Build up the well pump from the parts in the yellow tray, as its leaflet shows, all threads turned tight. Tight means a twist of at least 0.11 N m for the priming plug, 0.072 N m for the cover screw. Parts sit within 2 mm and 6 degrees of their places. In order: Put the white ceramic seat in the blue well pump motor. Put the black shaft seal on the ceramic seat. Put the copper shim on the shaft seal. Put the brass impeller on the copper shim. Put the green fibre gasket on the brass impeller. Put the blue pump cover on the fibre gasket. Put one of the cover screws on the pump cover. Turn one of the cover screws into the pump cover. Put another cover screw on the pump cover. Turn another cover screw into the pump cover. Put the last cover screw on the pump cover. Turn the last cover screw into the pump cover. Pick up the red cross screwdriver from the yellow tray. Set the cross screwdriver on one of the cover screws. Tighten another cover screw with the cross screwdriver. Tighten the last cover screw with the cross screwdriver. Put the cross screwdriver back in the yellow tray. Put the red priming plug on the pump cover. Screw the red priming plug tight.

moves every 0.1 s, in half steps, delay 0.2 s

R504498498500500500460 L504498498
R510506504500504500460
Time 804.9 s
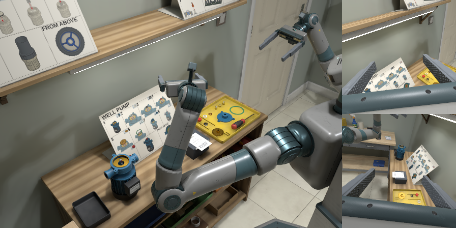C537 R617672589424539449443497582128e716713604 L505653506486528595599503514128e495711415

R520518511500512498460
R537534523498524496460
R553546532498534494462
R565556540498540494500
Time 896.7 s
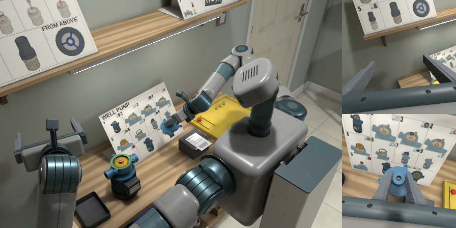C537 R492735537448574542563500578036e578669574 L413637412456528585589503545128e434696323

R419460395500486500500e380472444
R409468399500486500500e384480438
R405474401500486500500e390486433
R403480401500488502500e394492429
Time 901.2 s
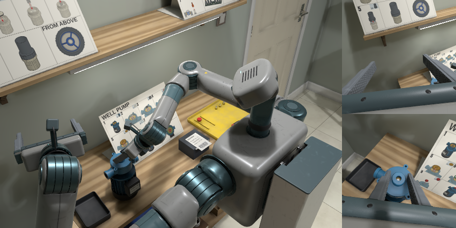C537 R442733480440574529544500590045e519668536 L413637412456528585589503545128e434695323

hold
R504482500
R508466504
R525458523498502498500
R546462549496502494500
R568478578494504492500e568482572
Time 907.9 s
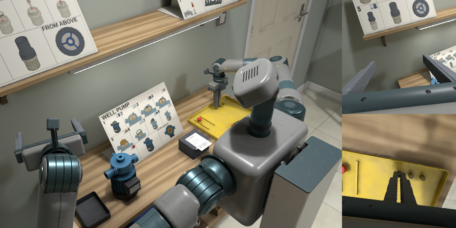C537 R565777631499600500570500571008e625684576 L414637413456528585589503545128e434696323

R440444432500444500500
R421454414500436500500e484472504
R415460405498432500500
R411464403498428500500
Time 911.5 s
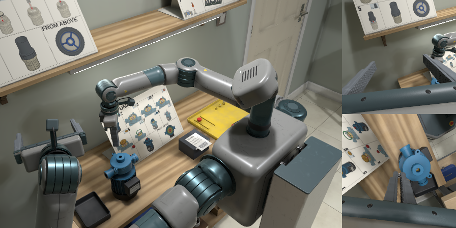C537 R438727491501600500511500401008e516661530 L413637412456528585589503545128e434695323

hold
hold
hold
hold
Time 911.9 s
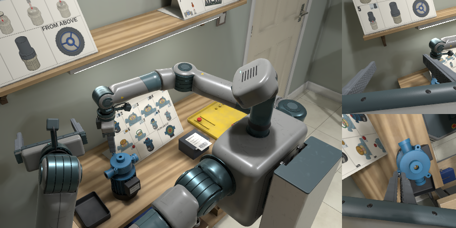C537 R435731488500600500517500401008e513664525 L413637413456528585589503545128e434695323

R504500500
R506504502
R506510502
R504512500
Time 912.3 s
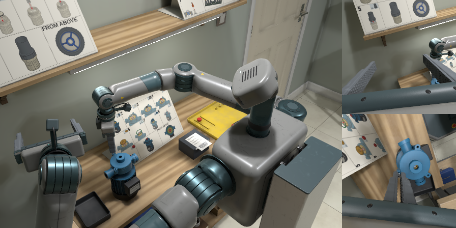C537 R435731488500600500517500401008e513664525 L413637412456528585589503545128e434695323

R504512500
R504512500
R504512500
R504512500
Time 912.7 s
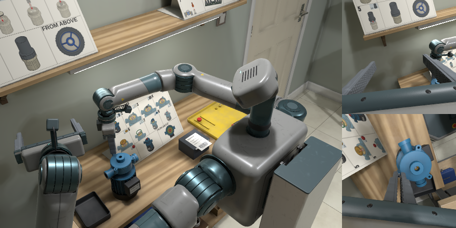C537 R436733488500600500517500401008e513665526 L413637412456528585589503545128e434695323

R504510498
R504506498
R504498500
hold
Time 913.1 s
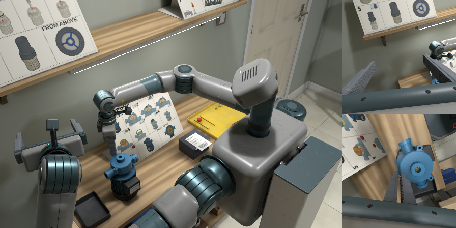C537 R436735488500600500516500401008e513667526 L413637412456528585589503545128e434695323

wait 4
R504498498500508500500
R504498498500544500500
R504498498500588500500
R504498498500618500500
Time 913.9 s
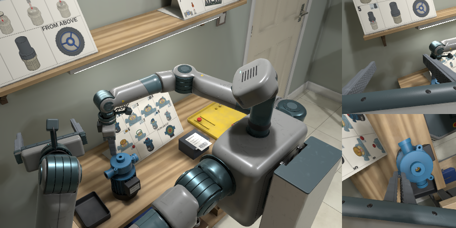C537 R436735488500600500513500401008e513667526 L413637412456528585589503545128e434695323

R504498498500632500500
R504498500500636500500
R504498500500636500500
R504498500500636500500
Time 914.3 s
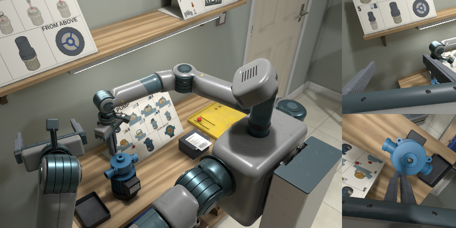C537 R436735488500600500449500414008e513666526 L413637412456528585589503545128e434695323

R504498500500638500500
R504498500500638500500
R504498500500638500500
R506498500500636500500
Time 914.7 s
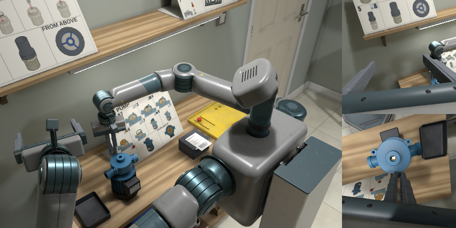C537 R435736488500600500403500477008e513665525 L413637412456528585589503545128e434695323

R506498500500636502500
R506498500500638500500
R506498500500638500500
R506498500500638500500e496486490
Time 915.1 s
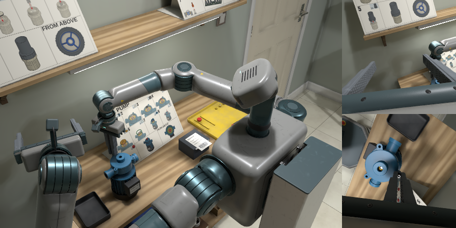C537 R435736488500600500416500554008e513663525 L413637412456528585589503545128e434695323

R508498500500636500500
R508498500500636500500
R508498500500636500500
R508498500500638498500
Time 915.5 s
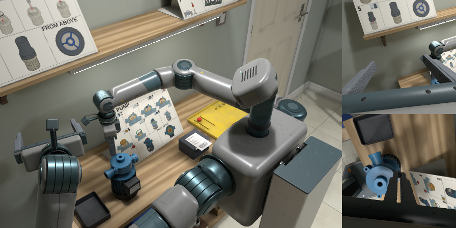C537 R435736488499600500482500598008e513660525 L413637412456528585589503545128e434695323

R508498498500638498500
R508498498500638498500
R508498498500636500500
R508498498500636500500
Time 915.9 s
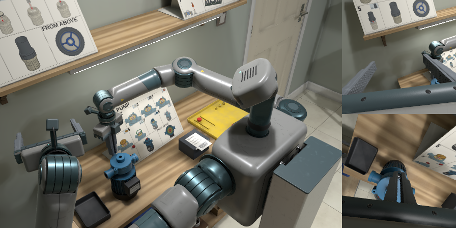C537 R435736489500600500558500581008e513658524 L413637412456528585589503545128e434695323

R506498498500636500500e496480484
R506498498498636498500
R506498496498638500500
R506498496500638500500
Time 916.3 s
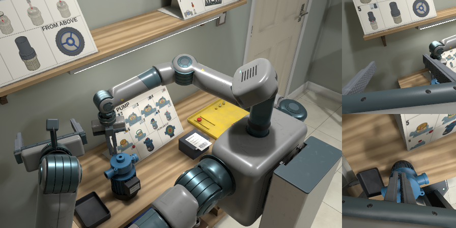C537 R435736489500600500599500514008e513654523 L413637412456528585589503545128e434695323

R506498496500630500500
R506498496500592500500
hold
R504498498
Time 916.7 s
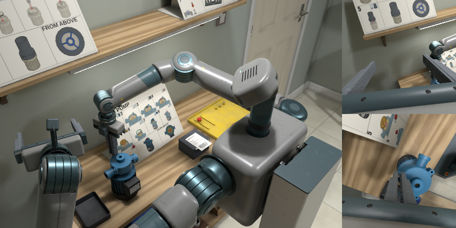C537 R435736489500600500580500440008e513650521 L413637413456528585589503545128e434695323

hold
hold
R504498498498500500510
R504498498498500500507
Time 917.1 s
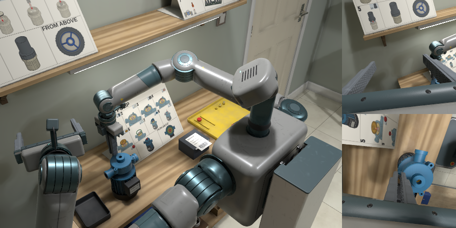C537 R435736489500600501572501430008e513649520 L413637412456528585589503545128e434695323

hold
hold
R504498500500492500500
R504498500500454500500
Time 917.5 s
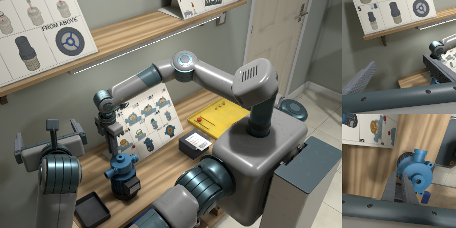C537 R436736488500600500571500430015e513649521 L413637412456528585589503545128e434695323

R504498500500410500500
R504498500500378500500
R502496500500366500500
R502498500500362500500
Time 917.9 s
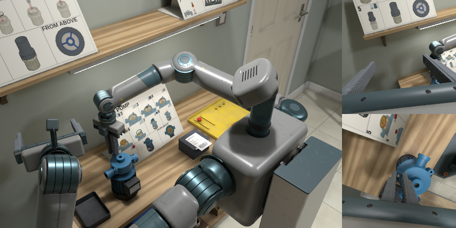C537 R436736488500600500590500456015e513651521 L413637412456528585589503545128e434695323

R502498500500362500500
R504498498500362500500
R504498500500360502500
R504498500500360502500
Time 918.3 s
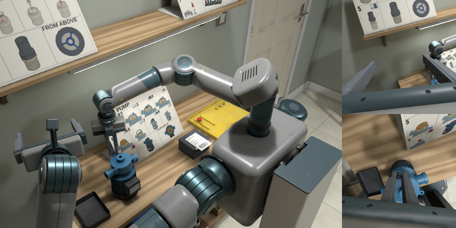C537 R436736488501600500594499534015e513655523 L413637412456528585589503545128e434695323

R504498500500360500500
R504498500500362500500
R502498500500362500500
R502498500500360500500
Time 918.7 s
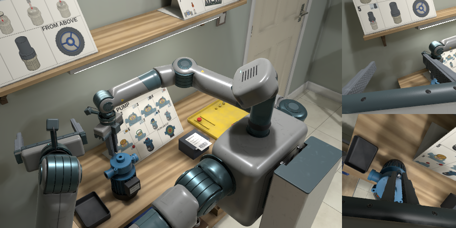C537 R436736488500600500539500592015e513658524 L413637412456528585589503545128e434695323

R504498500500360500500
R504498500500360500500
R504498500500362500500
R502498500500362500500
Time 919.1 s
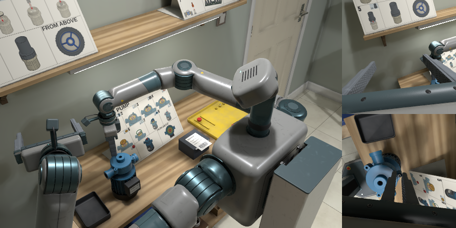C537 R436736488500600500459500591015e513661525 L413637412456528585589503545128e434695323

R502498500500362500500
R504498500500360500500
R504498500500360500500
R504498500500360500500
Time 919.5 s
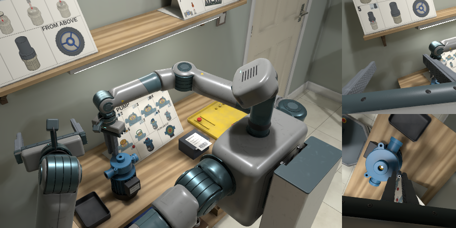C537 R435736488500600500406500533015e513663525 L413637412456528585589503545128e434695323

R502498500500360500500
R504498500500362500500
R504498500500362500500
R504498500500362500500
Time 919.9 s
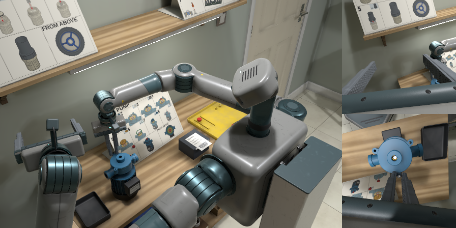C537 R436736488500600500412500453015e513665526 L413637412456528585589503545128e434695323

R504498500500360500500
R502498500500360500500
R502498500500368500500
R502498500500406500500
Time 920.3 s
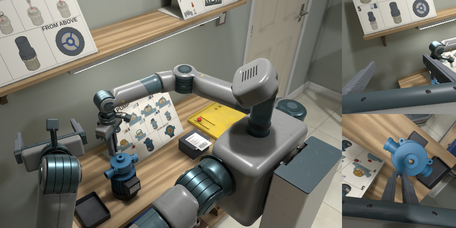C537 R436736488500600500474500404015e513667526 L413637412456528585589503545128e434695323

hold
R504496500502482500500
hold
hold
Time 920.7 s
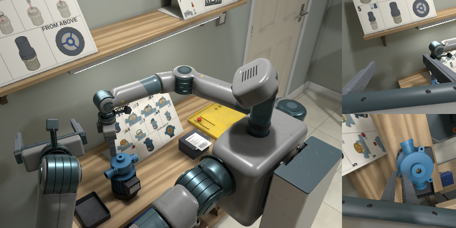C537 R435736488500600499524499403015e513668526 L413637412456528585589503545128e434695323

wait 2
R504498500
hold
R506498500
hold
R504498502
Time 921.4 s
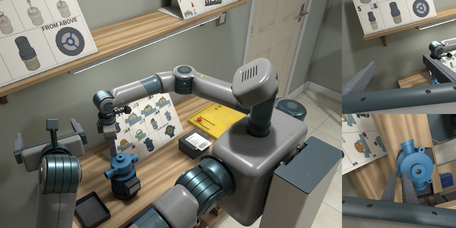C537 R436736488500600500525500403015e513668526 L413637412456528585589503545128e434695323

hold
hold
hold
R504498500500500500485
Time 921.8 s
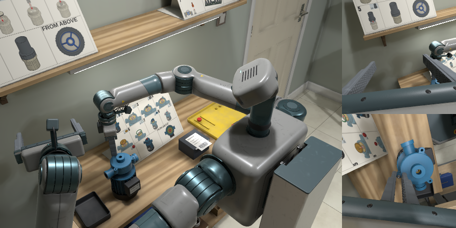C537 R436736489500600500525500403015e513668526 L413637412456528585589503545128e434695323

hold
hold
hold
R504498500500524500500
R504498500500568500500
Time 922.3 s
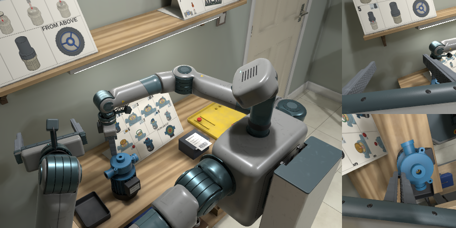C537 R436736489500600500525500403008e513668526 L413637412456528585589503545128e434695323

R504498500500608500500
R504498500500628502500
R504498500500636502500
R504498502500638502500
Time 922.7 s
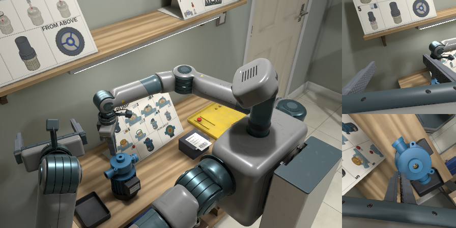C537 R436736488500600500484500401008e513667526 L413637412456528585589503545128e434695323

R504498502500640500500e498486492
R504498502500640500500
R504498504500640500500
R506498504500640500500
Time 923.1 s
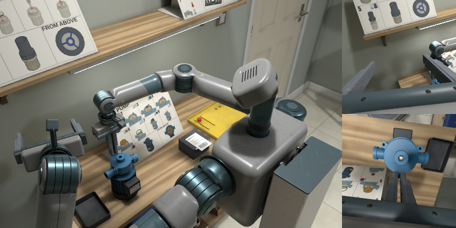C537 R436736488500600500418500443008e513666526 L413637412456528585589503545128e434695323

R506498504500640500500
R506498504500640500500
R508498504500638498500
R508498504502638498500
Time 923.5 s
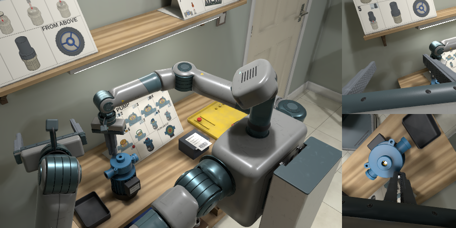C537 R435736488499600499402499522008e513664526 L413637412456528585589503545128e434695323

R510498504502640498500
R510498504502640498500
R510498502500640498500
R512498502500638498500
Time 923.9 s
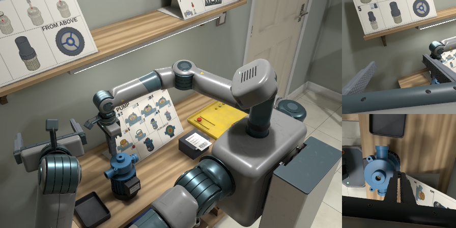C537 R435736488499600500449500586008e513662525 L413637412456528585589503545128e434695323

R512498502500638498500
R512498500500640498500
R512498500500640496500
R512498498500640496500
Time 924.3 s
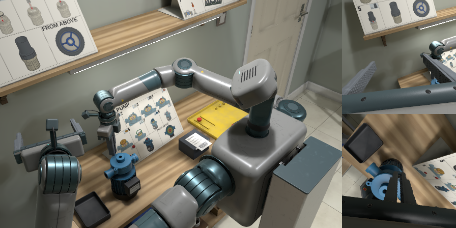C537 R435736489499600500528500596008e513659525 L413637412456528585589503545128e434695323

R510498498498638498500
R510498498500638498500
R510498498500638498500
R510498496500640498500e495478482
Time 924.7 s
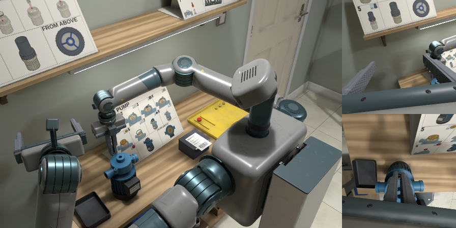C537 R435736489499600500589501545008e513656524 L413637413456528585589503545128e434695323

R508498496498640498500e495476482
R508498496498638498500e493478480
R506498496498614500500
R506498496500570500500
